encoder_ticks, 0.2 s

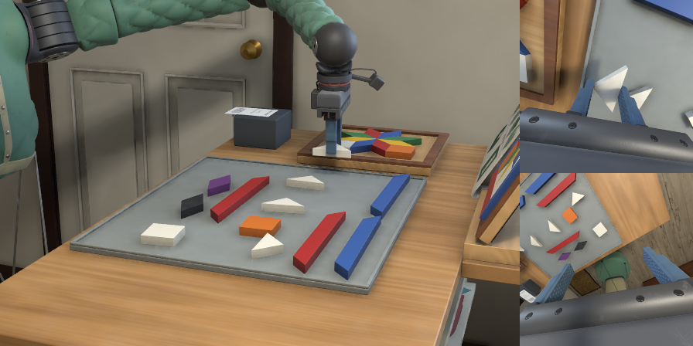R joints 120 30 -91 87 -65 104 -120, 774 -78 448, 0 0 -100, 0 -100 0, 110. L joints 112 59 -118 101 97 -84 62, 771 428 83, -3 8 -100, 39 -92 -8, 39. Torso joints 530. Camera 1659 -901 508, -60 74 -29, 77 63 0
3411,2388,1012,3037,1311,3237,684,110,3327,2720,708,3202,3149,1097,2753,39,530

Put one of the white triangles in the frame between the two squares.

3411,2388,1012,3038,1311,3237,684,110,3341,2753,690,3185,3130,1072,2693,29,531
